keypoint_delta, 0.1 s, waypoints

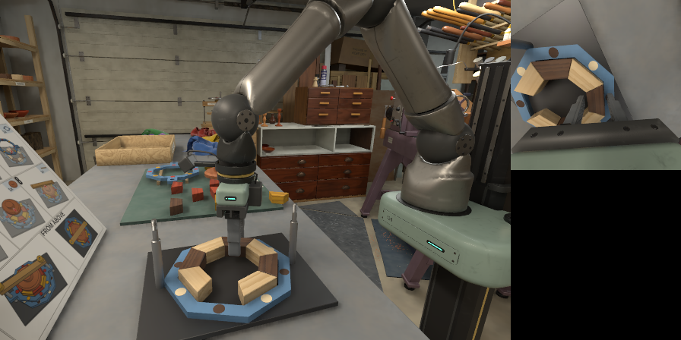R -31 260 441, 0 100 0, 8 0 100, 42. Base. Camera 293, 0 27 96, 100 -1 0

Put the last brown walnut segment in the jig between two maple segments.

R500485501500500498500500498 B500500500
